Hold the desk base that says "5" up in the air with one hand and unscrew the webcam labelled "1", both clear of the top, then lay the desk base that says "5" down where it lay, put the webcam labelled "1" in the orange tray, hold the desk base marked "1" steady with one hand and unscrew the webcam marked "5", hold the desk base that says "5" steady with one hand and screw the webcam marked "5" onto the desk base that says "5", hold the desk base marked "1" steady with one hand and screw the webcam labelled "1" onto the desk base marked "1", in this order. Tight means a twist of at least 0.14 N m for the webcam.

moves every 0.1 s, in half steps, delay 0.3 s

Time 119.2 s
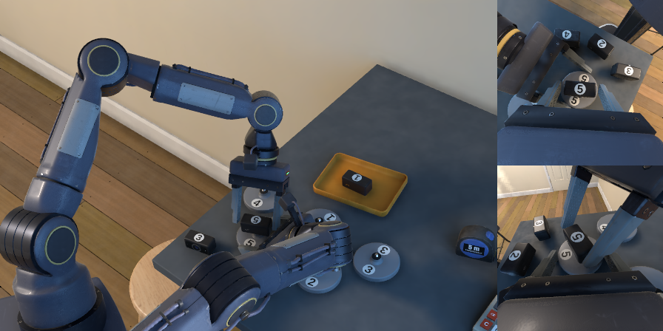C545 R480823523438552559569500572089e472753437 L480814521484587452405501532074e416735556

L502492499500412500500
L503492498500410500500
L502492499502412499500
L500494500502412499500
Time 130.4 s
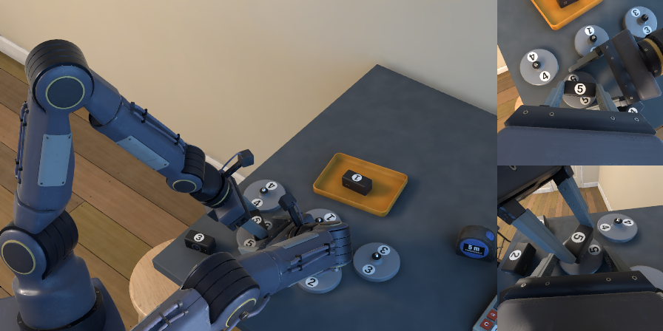C545 R480823523438552559569500572089e472753437 L482814523549586511523500403059e412697507

L495504496501532502500
L497504495501536502500e475526567
L495504496499540503500e477528561
L495502496501540502500
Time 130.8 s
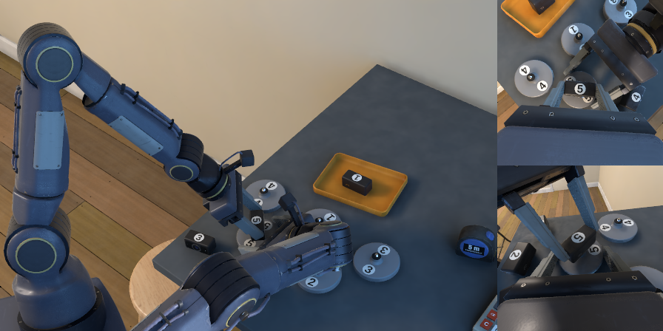C545 R480823523438552559569500572089e472753437 L482814522550586499497500400059e405701524

L495502496501540502500
L497504495501550502500e490534552
L497504495500568500500
L494504494500582500500
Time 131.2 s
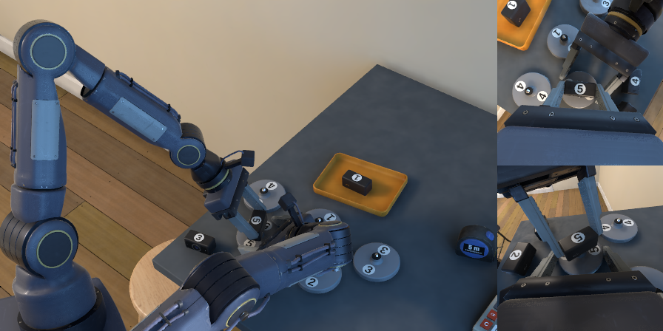C545 R480823522438552559569500572089e472753437 L481814522548587485469500405059e399706535

L494502494501588502500
L494502494501590502500
L494502494500590500500
L494502494500588500500
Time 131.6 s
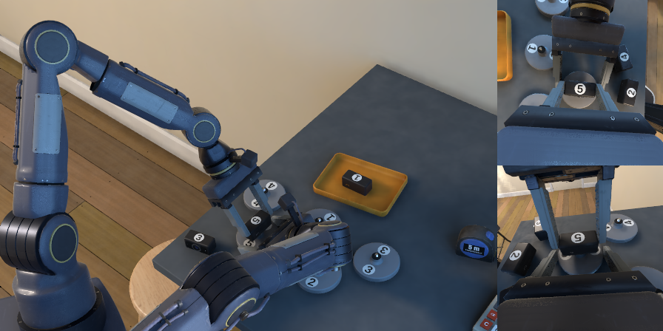C545 R480823523438552559569500572089e472753437 L481814522532587462423500436059e398717548

L494502494500588500500
L495502496500582500500
L495502496500564500500
L495502496500544500515
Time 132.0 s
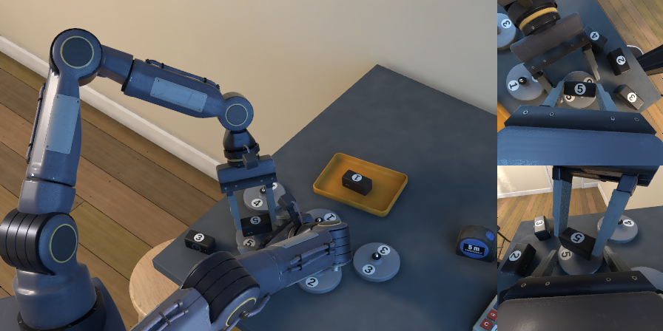C545 R480823523438552559569500572089e472753437 L480814521501587450400500498059e408730555

L498502497500520500500
L498502497
hold
hold
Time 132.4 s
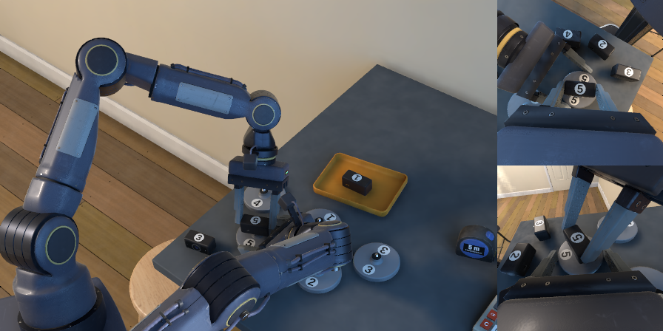C545 R480823523438552559569500572089e472753437 L480814522484587453405500532059e416735556

hold
L498498497500486500500
L500496496500452500500
L501494497500424500500
